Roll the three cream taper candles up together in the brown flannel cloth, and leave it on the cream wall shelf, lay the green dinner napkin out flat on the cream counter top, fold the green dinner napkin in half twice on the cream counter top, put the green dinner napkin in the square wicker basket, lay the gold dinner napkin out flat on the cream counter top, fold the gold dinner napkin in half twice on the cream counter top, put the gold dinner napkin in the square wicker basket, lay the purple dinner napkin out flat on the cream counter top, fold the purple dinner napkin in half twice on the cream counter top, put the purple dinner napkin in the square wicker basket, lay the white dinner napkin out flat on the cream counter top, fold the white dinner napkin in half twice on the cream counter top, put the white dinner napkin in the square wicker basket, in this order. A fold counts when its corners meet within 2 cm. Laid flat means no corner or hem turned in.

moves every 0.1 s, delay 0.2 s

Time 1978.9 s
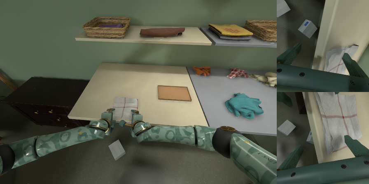C546 R488656338473569567508432573110e568594282 L456657340508573568508432572110e389597271 E506546

R500507501503500500500 L500507501502500500500
R500505501 L500505501502500500500
hold
R501502500
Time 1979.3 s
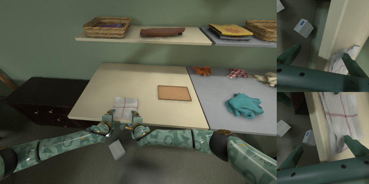C546 R488659339473564572508427568110e566596280 L456660341508569572508427568110e391599270 E506546

hold
hold
R500502500500501499500
L500502500500500500500
R501502498502500500500 L500502498502499500500
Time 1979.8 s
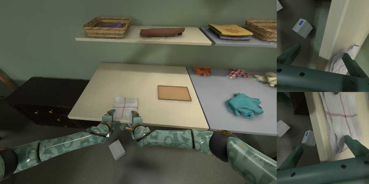C546 R488659339473563572507426567110e566596280 L456660341508567573508426567110e391599269 E506546

R500503496504500500500 L499502496504499499500
R500503493505500500500 L499503493505500499500
R500503490506500499500 L498503490506500500500
R500504488506500499500 L498504488507500500500
